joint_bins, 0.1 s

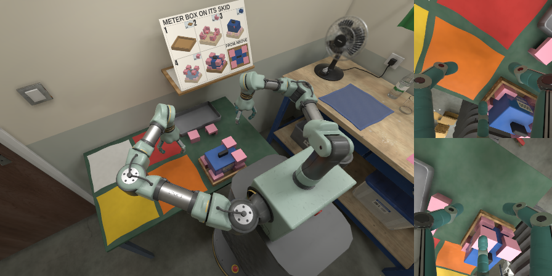R joints 90 31 -73 102 144 -136 -55, 486 -135 199, 0 0 -100, -100 4 0, 70, tips 0 -43 146, 38 21 146, -37 21 147. L joints 97 47 -88 98 -124 118 -19, 508 265 178, 0 0 -100, 86 -51 0, 89, tips 0 53 146, 46 -26 147, -45 -26 147. Torso joints 324. Base. Camera -45 387 993, 51 -29 -81, -50 -87 0

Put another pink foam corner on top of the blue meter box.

128 128 128 127 128 127 126 125 128 128 128 128 128 128 128 128 128 128 128 128 128 128 128 128 161 128 128 128 128 128 128 128 128 128 128 128 128 128
